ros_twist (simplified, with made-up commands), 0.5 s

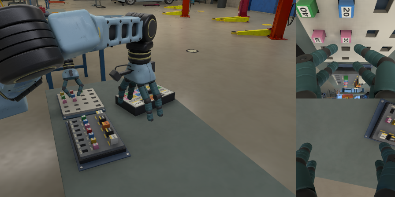R 332 -396 274, 0 0 -100, 0 100 0, 112, tips 19 -66 131, 19 66 131, -19 66 131, -19 -66 131. L 422 233 49, -14 -44 -89, 95 -31 0, 27, tips 19 22 131, 19 -21 131, -19 -22 131, -19 21 131. Base. Camera -57 -840 599, 61 64 -46, 73 -68 2

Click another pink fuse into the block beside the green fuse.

right_twist: {linear: {x: 0.000, y: 0.000, z: 0.000}, angular: {x: 0.00, y: 0.00, z: 0.00}}
right_gripper: {position: 0.112}
right_thumb: {thumb_x: 0.000, thumb_y: 0.000, thumb_z: 0.000}
right_index: {index_x: 0.000, index_y: 0.000, index_z: 0.000}
right_middle: {middle_x: 0.000, middle_y: 0.000, middle_z: 0.000}
right_ring: {ring_x: 0.000, ring_y: 0.000, ring_z: 0.000}
left_twist: {linear: {x: -0.001, y: 0.002, z: -0.017}, angular: {x: 0.00, y: 0.00, z: 0.00}}
left_gripper: {position: 0.026}
left_thumb: {thumb_x: 0.000, thumb_y: 0.000, thumb_z: 0.000}
left_index: {index_x: 0.000, index_y: 0.000, index_z: 0.000}
left_middle: {middle_x: 0.000, middle_y: 0.000, middle_z: 0.000}
left_ring: {ring_x: 0.000, ring_y: 0.000, ring_z: 0.000}
cmd_vel: {linear: {x: 0.000, y: 0.000}, angular: {z: 0.000}}
